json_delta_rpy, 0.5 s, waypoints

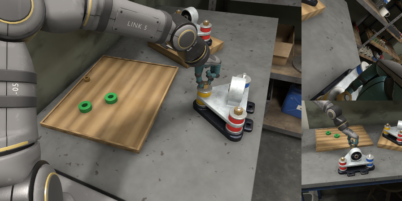R 547 -148 97, 1 0 -100, 79 -61 0, 7, tips 13 24 105, 13 51 106, 6 37 58. Base. Camera 12 -246 516, 66 34 -67, 41 -91 -6

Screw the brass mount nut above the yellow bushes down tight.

{"arm": {"position": {"x": 0.0, "y": 0.6, "z": 0.2}, "grip": 0.17, "thumb": {"thumb_x": -7.2, "thumb_y": -3.1, "thumb_z": -0.5}, "index": {"index_x": 5.8, "index_y": 3.9, "index_z": -0.4}, "middle": {"middle_x": 0.0, "middle_y": -0.1, "middle_z": -0.8}}, "base": {"forward": -0.1, "left": 0.0, "turn_left": 0.0}}
